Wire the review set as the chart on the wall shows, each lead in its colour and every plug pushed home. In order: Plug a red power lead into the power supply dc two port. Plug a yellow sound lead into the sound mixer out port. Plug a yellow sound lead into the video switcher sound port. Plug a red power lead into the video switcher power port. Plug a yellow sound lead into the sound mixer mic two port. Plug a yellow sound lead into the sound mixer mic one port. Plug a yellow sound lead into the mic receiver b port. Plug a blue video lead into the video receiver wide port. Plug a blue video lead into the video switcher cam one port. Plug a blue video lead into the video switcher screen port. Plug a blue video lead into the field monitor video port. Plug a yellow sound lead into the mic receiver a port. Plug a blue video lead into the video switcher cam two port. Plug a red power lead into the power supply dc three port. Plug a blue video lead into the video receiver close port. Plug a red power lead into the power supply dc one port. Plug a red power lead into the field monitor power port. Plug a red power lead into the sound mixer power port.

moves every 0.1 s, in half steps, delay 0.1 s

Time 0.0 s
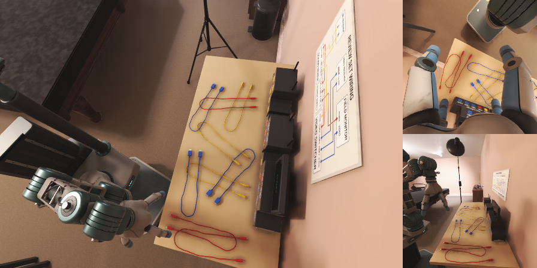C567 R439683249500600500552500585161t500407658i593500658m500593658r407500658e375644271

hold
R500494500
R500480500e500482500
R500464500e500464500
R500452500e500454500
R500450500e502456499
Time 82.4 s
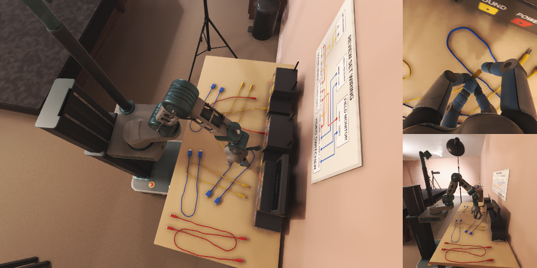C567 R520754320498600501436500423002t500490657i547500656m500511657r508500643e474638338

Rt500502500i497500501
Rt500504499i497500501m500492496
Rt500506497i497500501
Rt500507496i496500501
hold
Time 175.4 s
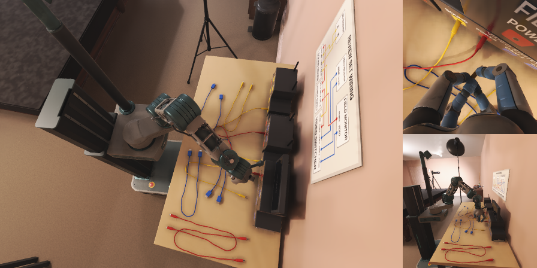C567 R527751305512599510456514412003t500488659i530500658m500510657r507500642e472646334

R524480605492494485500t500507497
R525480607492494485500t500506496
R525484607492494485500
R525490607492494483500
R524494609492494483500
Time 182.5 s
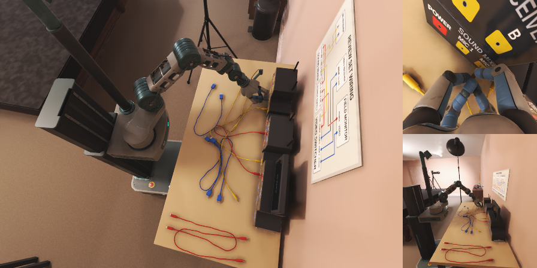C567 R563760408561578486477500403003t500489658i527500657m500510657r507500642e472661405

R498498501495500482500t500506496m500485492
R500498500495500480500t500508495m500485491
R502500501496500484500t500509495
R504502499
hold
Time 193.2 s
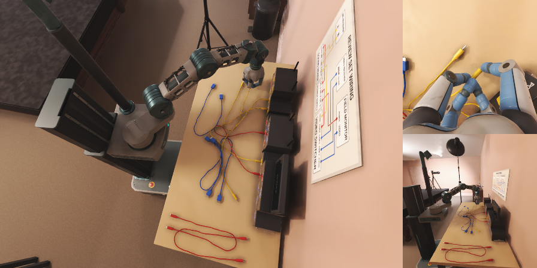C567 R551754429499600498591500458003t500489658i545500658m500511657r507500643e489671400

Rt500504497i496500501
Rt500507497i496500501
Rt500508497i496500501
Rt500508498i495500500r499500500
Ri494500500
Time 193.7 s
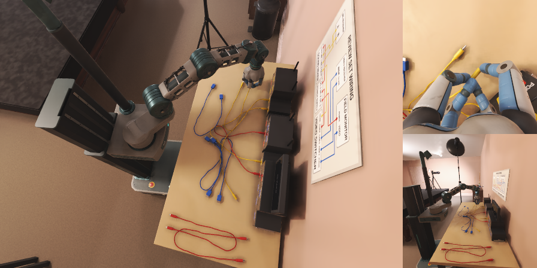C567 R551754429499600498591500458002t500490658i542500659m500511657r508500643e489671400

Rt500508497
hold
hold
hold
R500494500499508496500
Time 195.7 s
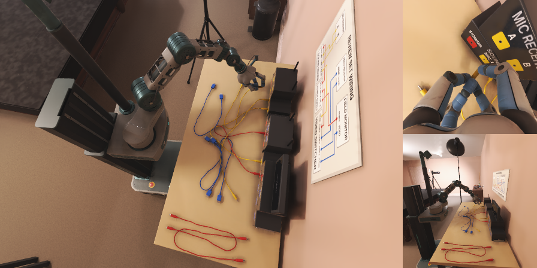C567 R558755424558581487483497402002t500491658i537500659m500511658r507500643e468661412

R518528497504506495500t500499499
R513520498t500498499
Rt500501498
Rt500504497m500492496
Rt500507497
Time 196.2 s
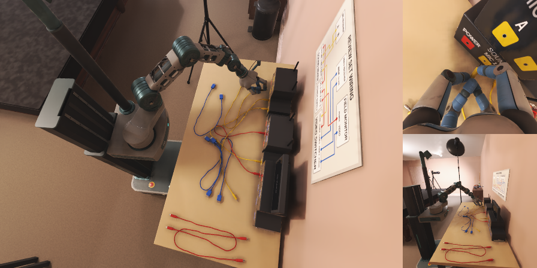C567 R562760424560579487478500402004t500487658i535500659m500510657r507500642e470665412

hold
R500502500
Rt500503500
Rt500505500
Rt500505500
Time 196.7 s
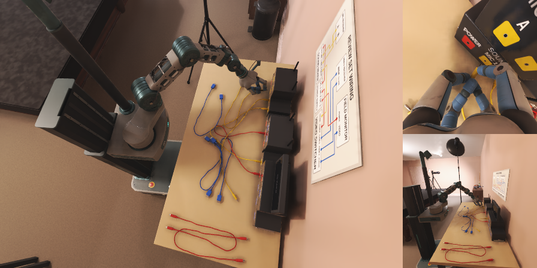C567 R562760424560579487479500402003t500489658i535500659m500510657r507500642e470665412

Rt500507499
Rt500508496
Rt500505496
hold
R505500497
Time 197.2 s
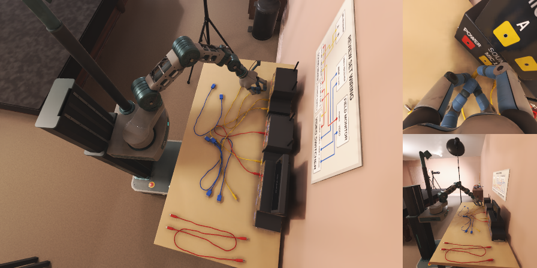C567 R562760424560579487479500402002t500490659i535500659m500511657r507500642e470665412

R510500495500502500500
R512500495
R511498497
R507498498
hold
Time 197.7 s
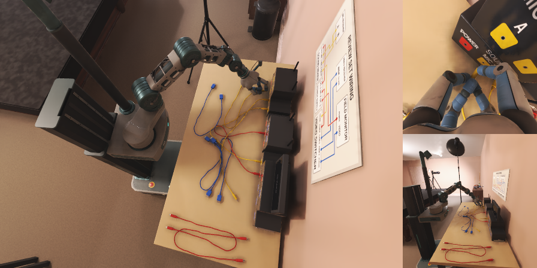C567 R564760423560579486478500403002t500489658i535500659m500510657r507500642e472666412

hold
R502500501
R504500501
R506500500
R506500500
R507500498
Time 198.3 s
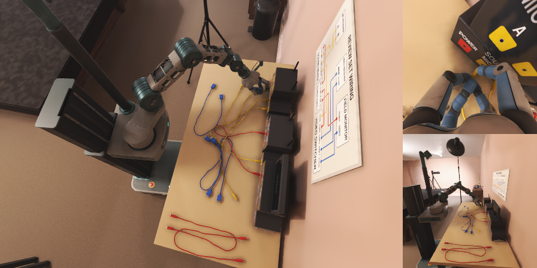C567 R565760423560579486478500403002t500489658i535500659m500510657r507500642e473667412

R505500497
hold
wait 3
R502498499
hold
hold
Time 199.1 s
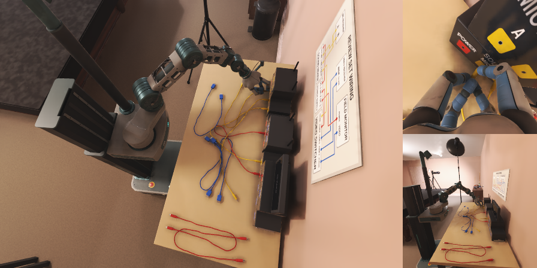C567 R566760423560579486478500403002t500489658i535500659m500510657r507500642e473667412

hold
R501500498499500496500t500502499m500491495
R500498500498500491500t500503498m500487492
R498496499498500487500t500504497m500485492
R498496499497500482500t500506496m500485492
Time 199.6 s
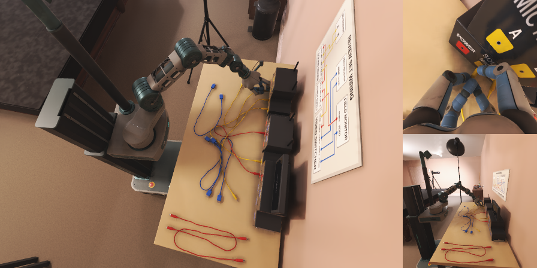C567 R566760423564575486478500403002t500488658i535500659m500509657r508500642e472667413

R500498500495500482500t500508495m500485491
R502498501496500486500t500510494
R504498499498500491500
hold
Rt500502501m500494497
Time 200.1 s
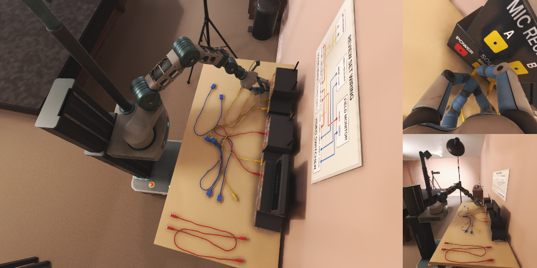C567 R566759423572568484478500402001t500489657i535500659m500509657r508500642e470668415

Rt500503501m500491495
Rt500505501m500487493
Rt500507498m500486491r499500501
Rt500510495m500485491
Rt500511492
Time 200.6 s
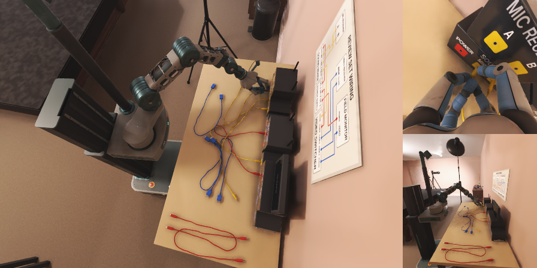C567 R566759423572568484478500402001t500489660i535500659m500509657r508500642e470668415

Rt500509493
Rt500509493
Rt500511491
R502500499t500514490
Rt500516490
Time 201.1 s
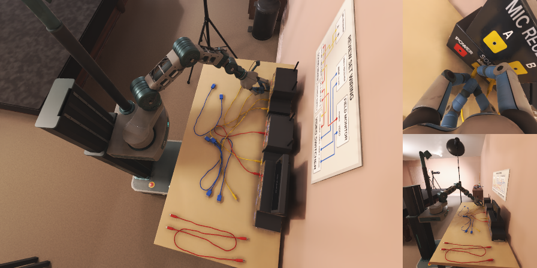C567 R566759422572568484478500402000t500490656i535500659m500509656r508500642e470668415

hold
hold
hold
R504500499
R509502496
R512502495
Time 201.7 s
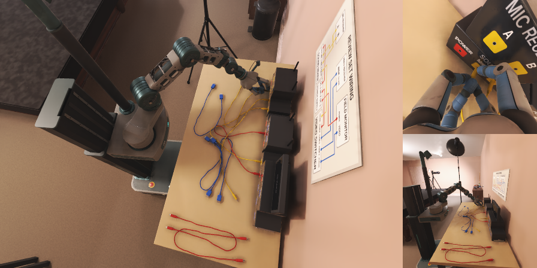C567 R567759422572568484478500402000t500491656i535500659m500510657r509500641e470669415

R516502494
R516500494
R519496491t500502502
R519496491t500503502
R520498487t500505501r498500502
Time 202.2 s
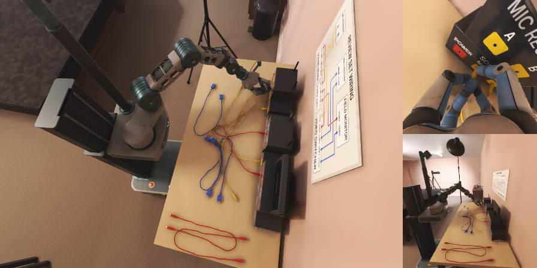C567 R568760422571568484479500402001t500489659i535500659m500509656r509500641e472669414

R521498485t500508499
R522498488t500511495
R519500491t500514491i503500501r498500502
R519498491
R519496491t500503496
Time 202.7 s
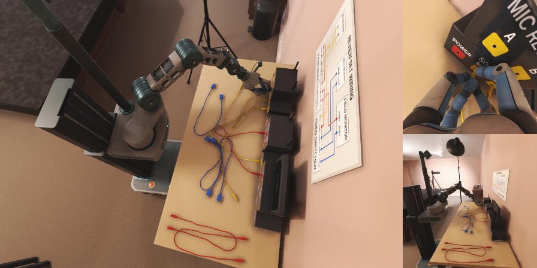C567 R569760422571568485479500402000t500490659i531500658m500508656r509500641e472670414

Rt500505495r496500505
Rt500507493r494500506
Rt500512491
R517494492t500516490r491500508
R516494494t500500495m500507500r488500509
Rt500492498r487500510
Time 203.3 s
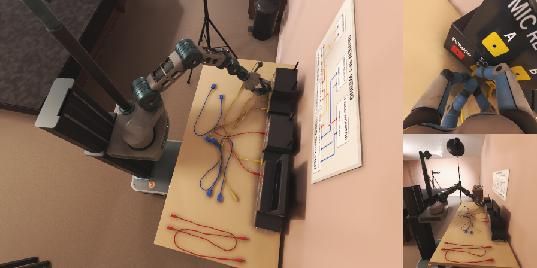C567 R569760422571568484478500402000t500488656i530500658m500508655r510500641e473670414

Rt500491498m500507500r487500510
Rt500485503m500507500r489500508
Rt500495503m500508501r492500506
Rt500502503m500505501r495500504
Rt500506501r498500502
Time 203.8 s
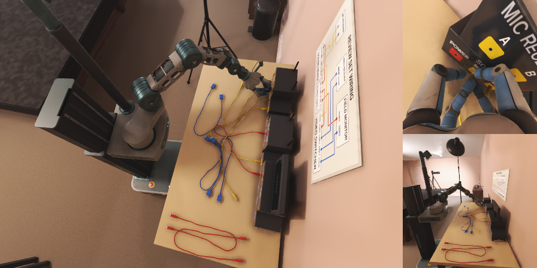C567 R570759421572568484478500402026t500475657i526500656m500520656r504500645e473670414

Rt500505500m500499500r501500501
Rr503500499
Rr505500497
Rr505500496
Rr501500498
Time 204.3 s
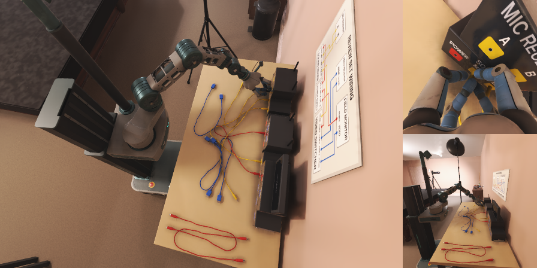C567 R571759421572567484478500402020t500481657i525500656m500520656r508500643e473670414

Rr499500500
Rr498500501
R504502495
R497498497
R485490500
R474480503499500502500
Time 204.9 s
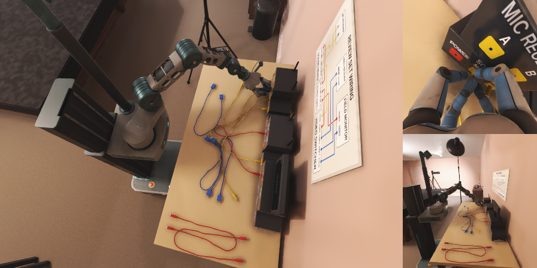C567 R570759421572568484478500402020t500481657i528500657m500520656r508500643e472669414

R460474509496496505500
R450468513493490510500m500500501
R447462516486482521500t500499500e459458496
R452460515479474529500e467458490
R458462515472462538500
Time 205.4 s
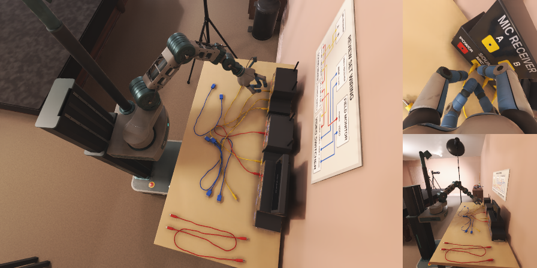C567 R559751424566573485488491401020t500481657i536500659m500520657r508500643e463658413

R465468513470452545500
R469476514471444548500
R468486516473440548500
R468496516480436548500
R469504514484436547500
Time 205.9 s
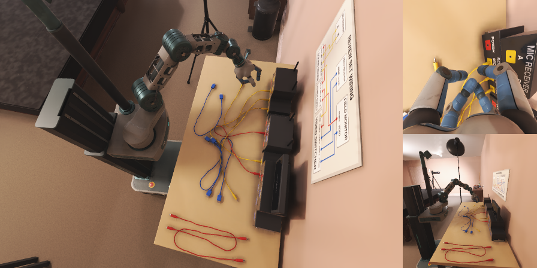C567 R548745428540591490541473413021t500480657i536500659m500520657r508500643e466653408

R471512512488434547500
R471520514493436544500
R474524511497442539500
R479524508501452532500
R486518506502466523500
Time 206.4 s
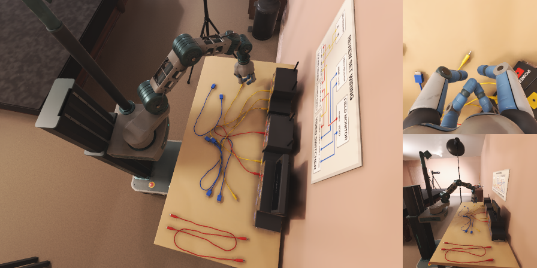C567 R540749432508600495587491451021t500480657i536500659m500520657r508500643e476658405

R491512504502478515500
hold
hold
hold
Rt500504500i507500498m500496500
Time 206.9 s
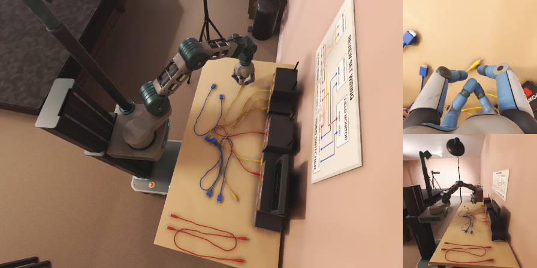C567 R538751433499600497593499463021t500480657i536500659m500520657r508500643e479660404

hold
Ri508500498
hold
Ri503500500
hold
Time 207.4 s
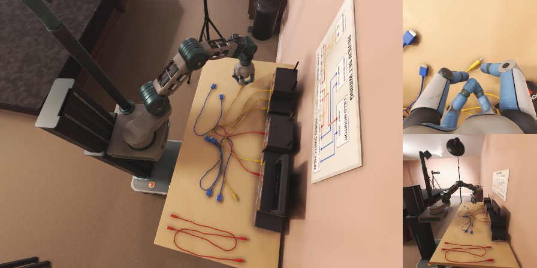C567 R538751433499600497593499463013t500484657i545500657m500516657r508500643e479660404

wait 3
R497514503502502501500
R494528505502504501500
R494536505502506501500
R497534503
R498528501
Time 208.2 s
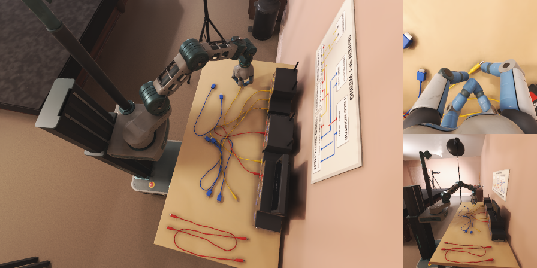C567 R537757434499600498592500460013t500484657i545500657m500516657r508500643e480663404

R499520502
R500514500
R502510501
R500508500
R499506502500502500500
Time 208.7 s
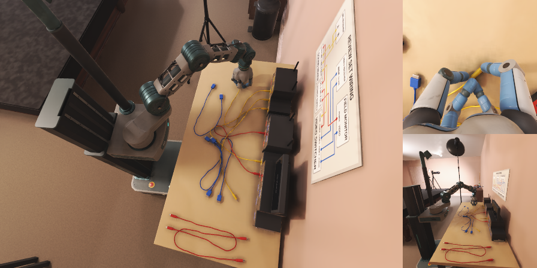C567 R537762434499600498592500460013t500484657i545500657m500516657r508500643e481665405

R500504500
R500504500500500500500i500500501
Rr499500501
Ri500500501
Rt500505500m500496500r498500501
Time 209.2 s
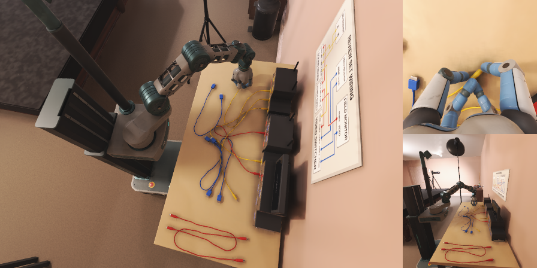C567 R537762434499600499592500460013t500484657i545500658m500516657r508500643e481665405

Rr497500502
Rt500505500i500500499
Rm500495499
Rt500504500i501500498m500495498r498500502
Rt500505500i501500499m500494498
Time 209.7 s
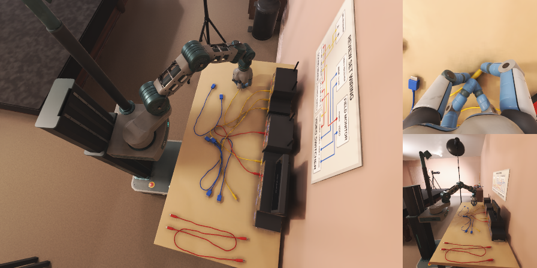C567 R537762434499600499592500460004t500489658i545500657m500512657r507500643e481665405

Rt500506499i501500500m500494498
hold
Rt500500498i498500501m500492496r501500499
Rt500496499i497500501
Rt500495500m500492496
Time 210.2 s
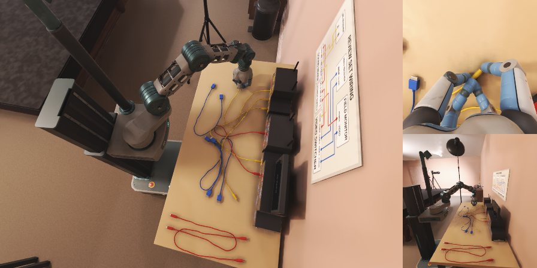C567 R537762434499600499592500460004t500489659i545500657m500511657r507500643e481665405

Rt500500498i497500501m500492495
Rt500505497m500492496
Rt500510496i498500501m500495497
R501500498t500508498i499500500m500494497
Rt500506499i500500499
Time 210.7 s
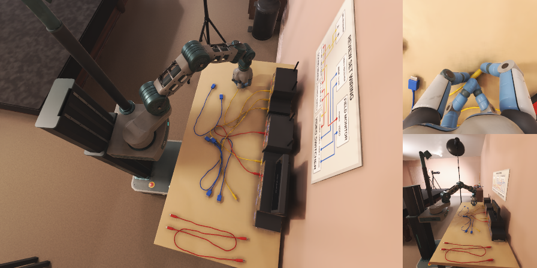C567 R537762434499600499592500460003t500489657i544500658m500510657r508500642e481665405

Rt500506499i501500499
Rt500508498i503500499m500492496
Rt500510496i503500499
Rt500511494
hold
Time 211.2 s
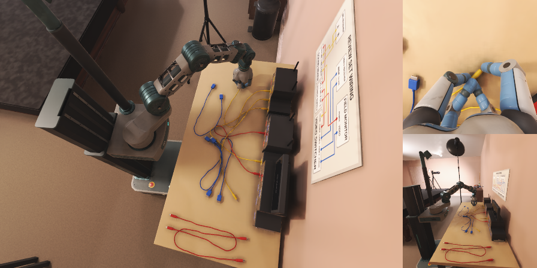C567 R537762434499600499592500460002t500491659i547500657m500511658r508500642e481665405

hold
Rt500501498i497500501m500492496
Rt500499498
Rt500499498
Rt500503497i497500501
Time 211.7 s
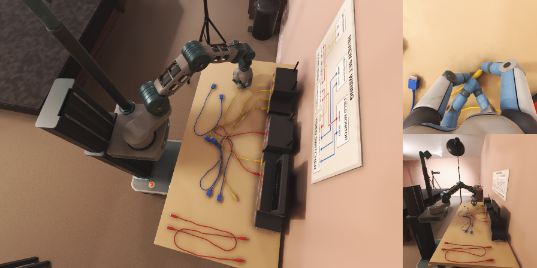C567 R537762434499600498592500460003t500488658i546500657m500510657r508500642e481665405

Rt500508496m500493496
Rt500509497i498500500
R500496500
R500490500t500503500i501500499
R500478500t500504499
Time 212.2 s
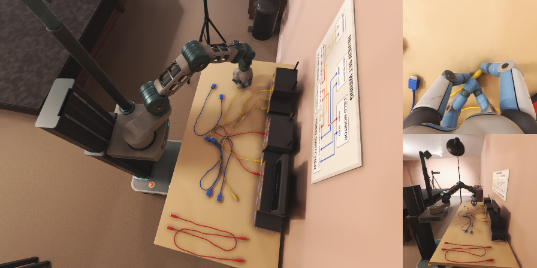C567 R537762434499600498592500460002t500490657i544500658m500511657r508500642e481664405

R500468500t500506498
R500466500t500509496
R500472500t500511494
R500484500t500511493
hold
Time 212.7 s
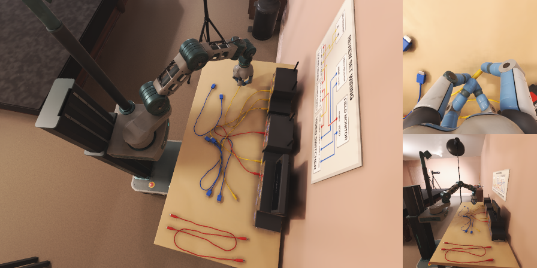C567 R537754434499600499592500460002t500491658i545500657m500512657r508500642e479661404

hold
hold
Rt500501499i497500501
hold
Rt500503499i496500501
